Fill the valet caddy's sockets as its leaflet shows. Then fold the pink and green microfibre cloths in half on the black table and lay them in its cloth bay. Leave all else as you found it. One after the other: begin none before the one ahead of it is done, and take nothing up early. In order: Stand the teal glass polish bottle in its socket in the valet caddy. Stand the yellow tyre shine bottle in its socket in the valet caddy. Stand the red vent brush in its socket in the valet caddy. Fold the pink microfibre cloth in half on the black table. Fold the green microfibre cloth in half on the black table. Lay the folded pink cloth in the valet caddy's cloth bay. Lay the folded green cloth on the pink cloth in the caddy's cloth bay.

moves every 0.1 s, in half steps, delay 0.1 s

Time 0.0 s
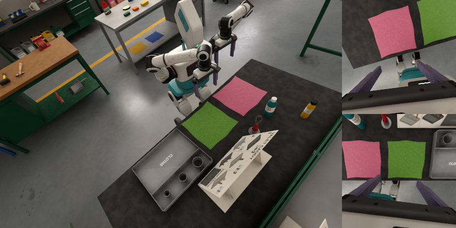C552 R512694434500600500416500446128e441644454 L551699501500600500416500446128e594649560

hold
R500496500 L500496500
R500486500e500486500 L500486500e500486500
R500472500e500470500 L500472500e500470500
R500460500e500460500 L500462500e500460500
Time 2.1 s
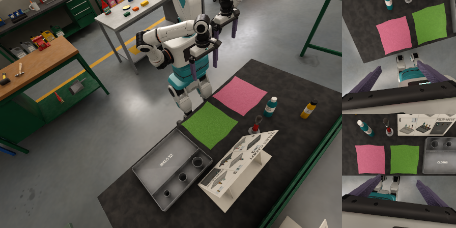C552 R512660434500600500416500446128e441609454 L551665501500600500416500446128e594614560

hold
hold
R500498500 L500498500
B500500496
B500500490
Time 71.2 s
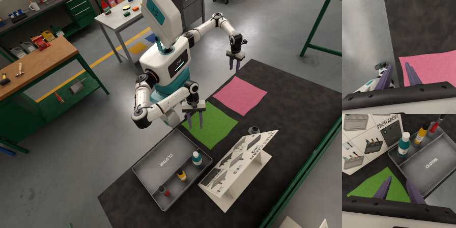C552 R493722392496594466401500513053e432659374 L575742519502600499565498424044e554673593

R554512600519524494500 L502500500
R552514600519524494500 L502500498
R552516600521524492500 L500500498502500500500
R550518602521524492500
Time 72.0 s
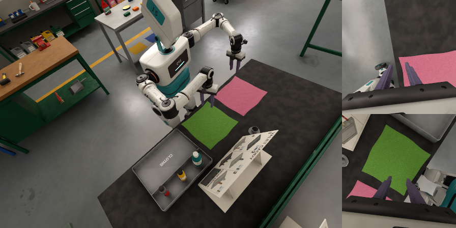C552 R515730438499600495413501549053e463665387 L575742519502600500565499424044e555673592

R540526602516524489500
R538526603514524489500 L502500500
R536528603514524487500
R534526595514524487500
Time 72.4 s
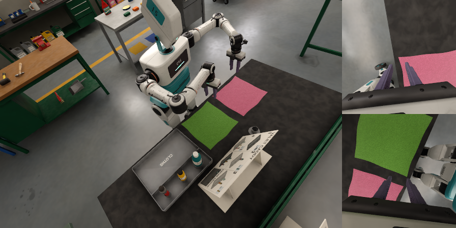C552 R523736461507600506424501565053e475669396 L576742519502600500565499424044e555673591

R528524584512522488500
R523520569510518490500 L500500498
R517516556507512493500
R511512537505508495500
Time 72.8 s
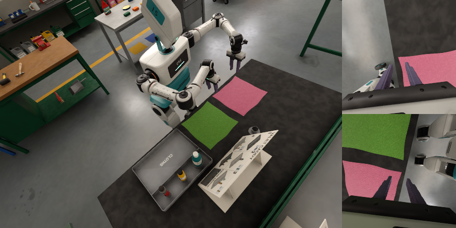C552 R529740477515598511434501575053e481672404 L576742519502600500565499424044e555673591

hold
hold
hold
hold
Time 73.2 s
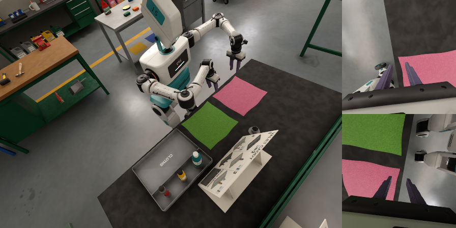C552 R529741479516598512435501576053e482673405 L575742519502600500565499424044e555673591

hold
R505518495500500500491 L507518495
R510538490 L512538490
R515552485 L516550487
R515554483498498498500 L516554487
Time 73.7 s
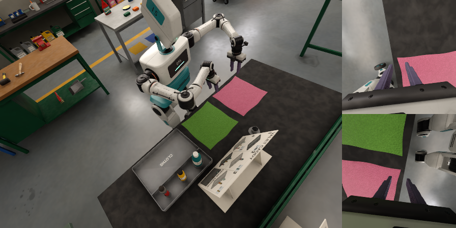C552 R530745478516598512435501576053e482675404 L577746517502600500565499424044e556674590

R510550488 L510550490
R505540495 L507540495
R502532500 L504530497
R500524500 L500524500
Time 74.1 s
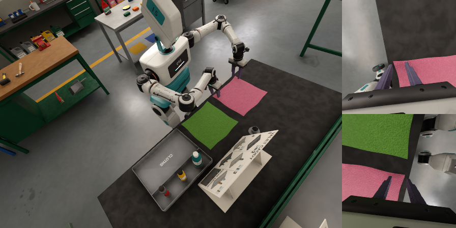C552 R533756475516598512434502575053e481681404 L579757515502600500565499424044e559676587

R500514500 L500514500
hold
hold
hold
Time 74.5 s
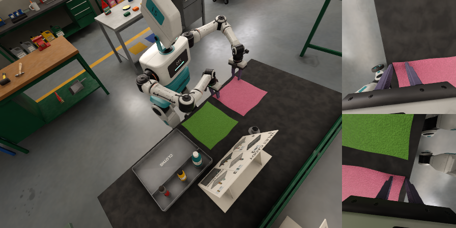C552 R533758475517598511434503575044e481682405 L579759515503600499565498424044e559677586

hold
R500506500502500502493 L500504500500500500493
hold
hold
hold
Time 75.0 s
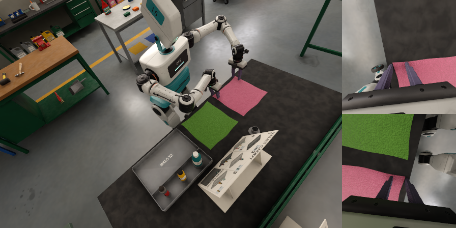C552 R533758475517598511434503575039e481682404 L579759515503600499565498424044e559677587

R496506503500500502493 L498504502502500502493
hold
R494506503502500502493 L497504505500500502493
hold
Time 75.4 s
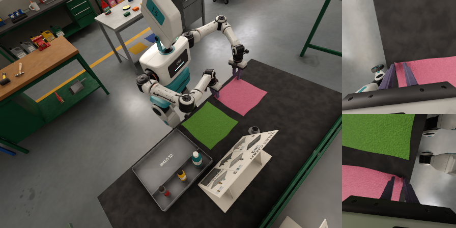C552 R533758474518598511435503576024e481682404 L580759515503600499565497424024e559677586

R495506505502500502493 L497506505502500502493
hold
R495508505501500504493 L497506505502498502493
hold
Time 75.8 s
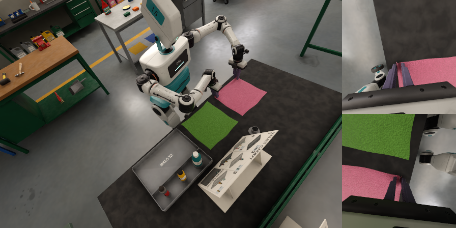C552 R533758474518598511435503576011e481682404 L580759515503600499566497425010e559677586

R493508505501500504496 L497506505500500502497
hold
R494508503502498502497 L497506505502500502497
hold
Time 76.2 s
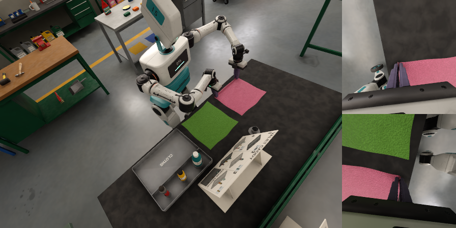C552 R533758475518598511435503576002e481682404 L580759515503600499566497425002e559677586

hold
hold
R496508503500500502497
L497506505502500502504
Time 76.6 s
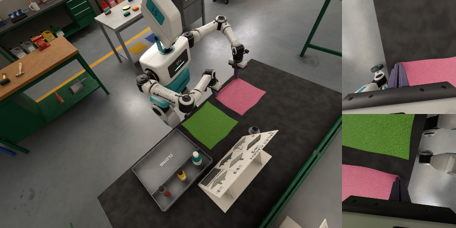C552 R533758475518598512434503575002e481682404 L580759515503600499566497425002e559677586

hold
R496508503501500504504
hold
R496508503500500502500
hold
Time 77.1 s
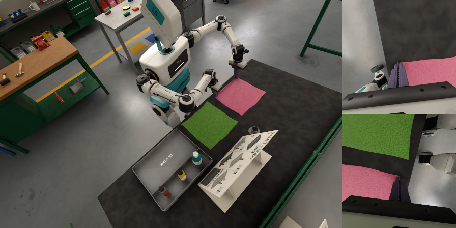C552 R533758475517598511435503576002e481682405 L580759515503600499566497425003e559677586

hold
hold
R501484496500500502490 L502482500500500502490
R508460488 L508458490
